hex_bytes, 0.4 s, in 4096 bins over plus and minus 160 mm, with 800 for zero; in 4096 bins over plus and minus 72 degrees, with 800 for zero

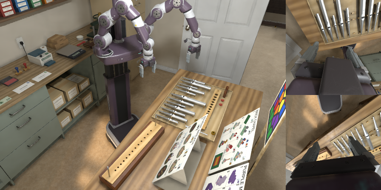R 33 840 1273, 0 100 0, 82 0 57, 94. L 403 864 1513, 0 100 0, -82 0 -57, 94. Base. Camera 1147, 0 63 77, 100 0 0

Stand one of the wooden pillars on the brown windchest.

7FE7FC800800800800000800800800800800800000784B0F7B4
